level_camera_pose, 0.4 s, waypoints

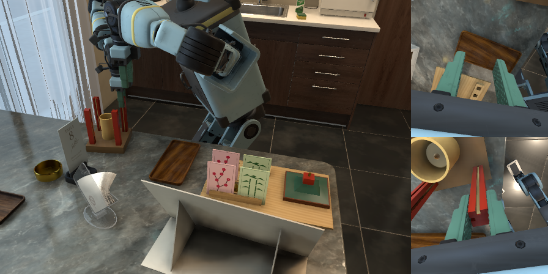R -318 620 1227, 0 100 -1, 4 1 100, 20. L -235 427 998, 0 100 0, 11 0 99, 37. Base. Camera 783, 1 53 85, 100 -3 0
R421655557500600499504501600020 L441607500500600500511500599037 B500500500

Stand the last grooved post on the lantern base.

R420657556500600500504500600000
